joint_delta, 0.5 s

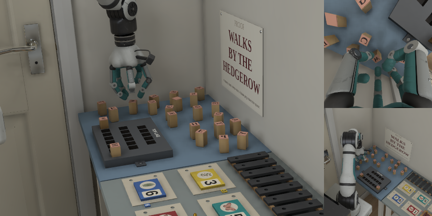R joints -33 43 91 -1 46 -117, 556 319 63, 1 -1 -100, -87 49 -1, 28, tips 0 -29 146, 26 -9 108, 11 15 146, -11 15 146, -26 -8 108. Torso joints 670. Camera 107 -1126 559, 33 88 -34, 93 -37 -6

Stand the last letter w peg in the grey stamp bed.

R501529492507480495500t500499500i500500500m500500500r500500500l500500500
